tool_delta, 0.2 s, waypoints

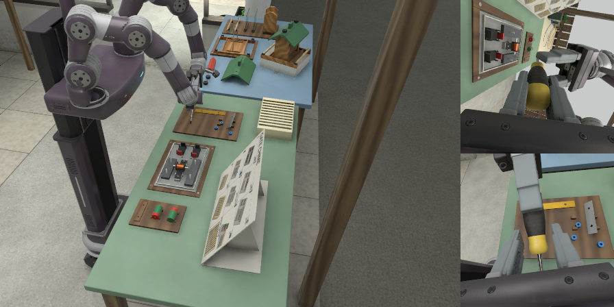R -115 876 1322, 5 63 78, 100 -3 -4, 42. L -114 872 1372, -3 28 -96, -3 -96 -28, 29. Base. Camera 1074, 3 66 75, 100 -5 0

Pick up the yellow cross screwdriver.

R500500498 L500500500500500500494 B500500500
